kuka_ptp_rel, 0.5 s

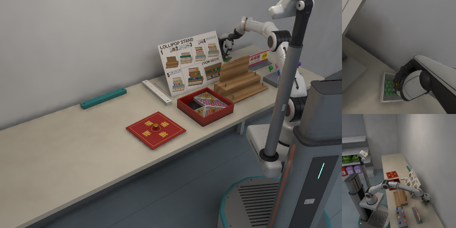R joints -5 46 58 8 50 -48, 857 143 50, 1 0 -100, 88 48 1, 5, tips 21 52 176, 34 78 178, 9 79 177, -14 60 80, -31 59 73. Torso joints 387. Base. Camera -1148 765 1045, 80 -10 -58, -12 -99 1

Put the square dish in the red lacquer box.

PTP_REL {A1 0.01, A2 -1.22, A3 -3.77, A4 -3.32, A5 5.55, A6 0.76}
GRIP(0.0)
SET_thumb({thumb_x 0.0, thumb_y 1.4, thumb_z -0.3})
SET_index({index_x 0.4, index_y -1.1, index_z -0.6})
SET_middle({middle_x 0.2, middle_y -1.3, middle_z -0.3})
SET_ring({ring_x 0.4, ring_y 1.0, ring_z -0.5})
